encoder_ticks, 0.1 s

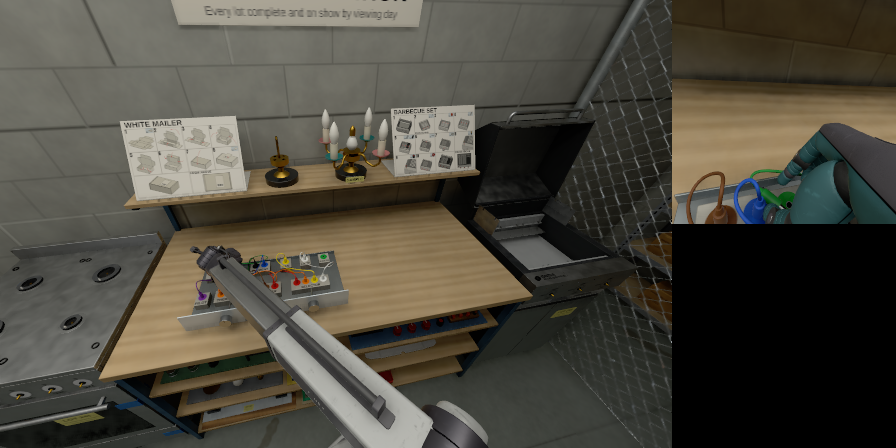R joints -34 83 287 -32 -53 93, 825 445 63, 23 37 -90, 79 -61 -4, 7, tips 15 29 122, 15 67 123, 6 36 87, -9 31 78, -18 32 70. Torso joints 692. Base. Camera 38 153 825, 77 -18 -61, -23 -97 0
1662,2995,287,1683,1440,3107,7,15,29,122,15,67,123,6,36,87,-9,31,78,-18,32,70,692,0,0,2048

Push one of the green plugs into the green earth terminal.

1662,2990,288,1681,1444,3110,7,15,29,122,15,67,123,6,36,86,-8,32,78,-18,32,70,692,0,0,2048
